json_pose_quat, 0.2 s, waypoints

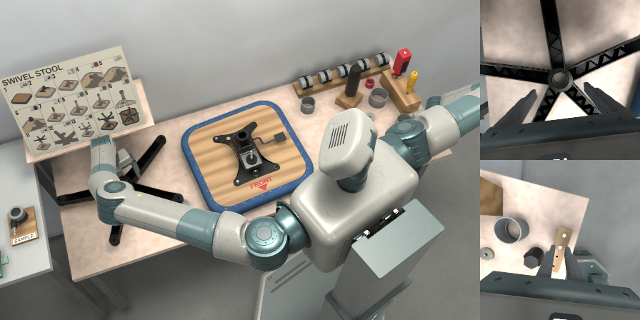R 197 -571 52, 1 0 -100, -98 19 0, 24. L 712 418 91, 0 0 -100, 1 -100 0, 122. Base. Camera -286 512 1784, 42 -26 -87, -58 -82 -4
{"right": {"position": [0.197, -0.571, 0.052], "rotation": [0.003, -0.634, 0.773, -0.001], "gripper": 0.024}, "left": {"position": [0.712, 0.418, 0.091], "rotation": [0.000, -1.000, -0.004, 0.001], "gripper": 0.122}, "base": [0.000, 0.000, 0.000]}

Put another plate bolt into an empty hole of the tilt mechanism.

{"right": {"position": [0.196, -0.572, 0.036]}, "left": {"position": [0.712, 0.417, 0.091]}}
